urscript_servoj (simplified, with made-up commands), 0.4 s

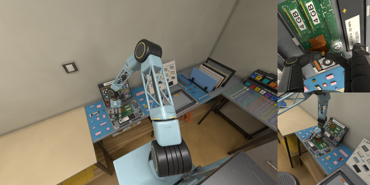R joints 19 57 34 108 -46 36 -114, 647 91 23, -11 4 -99, -92 38 12, 6, tips 0 -17 158, 30 102 174, 0 12 160, -30 100 175. Torso joints 563. Base. Camera 12 168 935, 62 -30 -72, -44 -90 0
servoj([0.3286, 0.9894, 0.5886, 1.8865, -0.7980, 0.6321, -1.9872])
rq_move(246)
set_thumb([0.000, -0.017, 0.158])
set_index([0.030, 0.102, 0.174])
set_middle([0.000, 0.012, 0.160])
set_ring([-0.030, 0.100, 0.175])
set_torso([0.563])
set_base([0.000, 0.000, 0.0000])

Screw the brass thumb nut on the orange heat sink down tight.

servoj([0.3156, 0.9730, 0.5557, 1.8969, -0.7500, 0.5893, -1.8505])
rq_move(255)
set_thumb([0.000, -0.005, 0.151])
set_index([0.030, 0.108, 0.170])
set_middle([0.000, -0.006, 0.148])
set_ring([-0.030, 0.099, 0.175])
